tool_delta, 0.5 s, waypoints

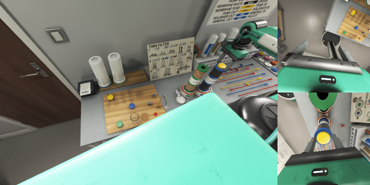R 525 456 506, 0 100 -1, -24 1 97, 60. L -420 201 117, 0 100 0, 90 0 43, 110. Base. Head -25 57. Camera 750, 0 84 55, 100 0 0

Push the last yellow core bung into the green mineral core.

R562508473500500500500 L500500500500500500500 B500500500 E500500
